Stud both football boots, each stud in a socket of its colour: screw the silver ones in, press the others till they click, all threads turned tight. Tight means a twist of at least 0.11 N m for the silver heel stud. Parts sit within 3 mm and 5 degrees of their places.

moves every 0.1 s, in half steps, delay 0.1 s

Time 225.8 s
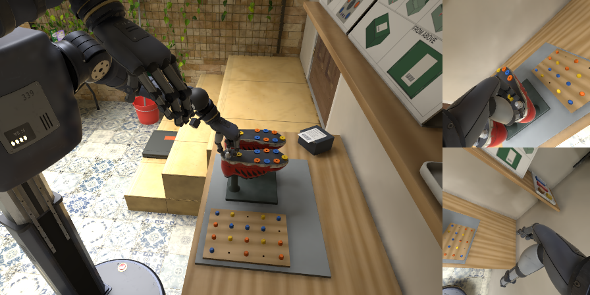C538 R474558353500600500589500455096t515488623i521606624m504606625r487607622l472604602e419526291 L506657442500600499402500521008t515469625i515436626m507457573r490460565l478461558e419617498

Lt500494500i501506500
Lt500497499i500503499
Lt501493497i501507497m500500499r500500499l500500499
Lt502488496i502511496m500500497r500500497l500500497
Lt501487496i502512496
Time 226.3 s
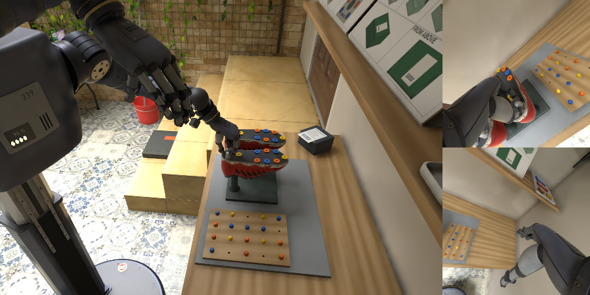C538 R474558353500600500589500455096t515488623i521606624m504606625r487607622l472604602e419526291 L506658442500600500402500522003t515466625i516440625m507457573r490460565l479461559e419617498

Lt501488496m500500497r500500497l501499497
Lm500500497r500500497
Lm500500497r500500497l501499498
hold
Lm500500497r500500497l500500498
Lt502484495i503515495m500500497l500500498
L499500499500502500500t503475490i504524490m500500497r500499498
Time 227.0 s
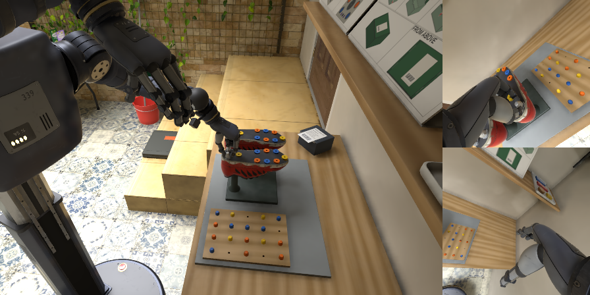C538 R474558353500600500589500455096t515488623i521606624m504606625r487607622l472604602e419526291 L506658442500600500402500522003t515466624i516440625m507457567r490460559l479460553e419617498

L497500500500504500500t504472488i505526488m500499498l500499499
L499500499500506500500i503527487m500499498r500499499l500499499
L499500499500510500500r500499499
L500500500500518500500m500499499
L500500500500528500500r499499499
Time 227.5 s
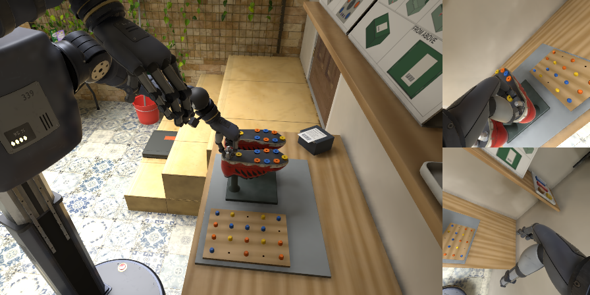C538 R474558353500600500589500455096t515488623i521606624m504606625r487607622l472604602e419526291 L506658442500600500404500528002t516465624i516440625m507455563r490459557l479459552e419616499

L500500500500532500500
L499500499500532500500
L499500499500532500500t500473488r500499499l500500499
L499500499500532500500
L499500499500532500500
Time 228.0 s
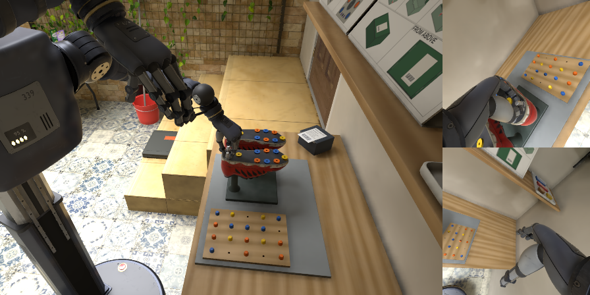C538 R474558353500600500589500455096t515488623i521606624m504606625r487607622l472604602e419526291 L506658443500600500416500555002t520465624i516440625m507455563r490458556l478458551e422608504

L499500499500532500500
L499500499500532500500t496474489r500499500
L497500497500528500500
L497500497500516500500t492474489
hold
